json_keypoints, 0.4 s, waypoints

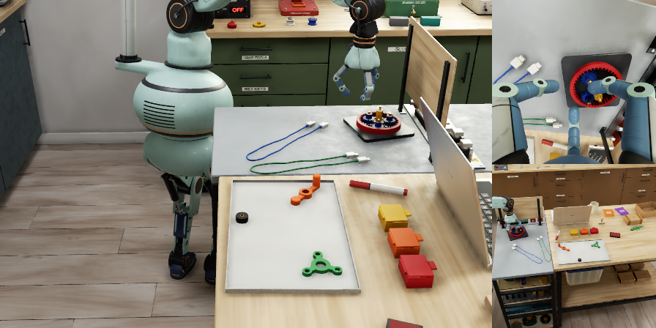R -165 -619 971, -1 0 -100, 11 -99 0, 47, tips 0 -33 135, 27 16 133, -27 16 133. Base. Camera -1735 -984 1621, 80 37 -48, 42 -91 0
{"arm": {"points": [-164.1, -618.7, 1090.7, -169.0, -585.3, 970.7, -161.6, -652.3, 970.7], "thumb": [0.0, -32.8, 135.4], "index": [26.9, 15.6, 132.6], "middle": [-27.0, 15.6, 132.7]}, "base": [0.0, 0.0, 0.000]}

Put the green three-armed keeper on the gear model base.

{"arm": {"points": [-166.0, -616.6, 1091.5, -169.9, -586.3, 971.4, -163.6, -647.6, 971.6], "thumb": [0.0, -30.3, 135.8], "index": [21.7, 12.6, 130.4], "middle": [-22.1, 12.7, 130.3]}, "base": [-44.4, 54.8, 0.000]}
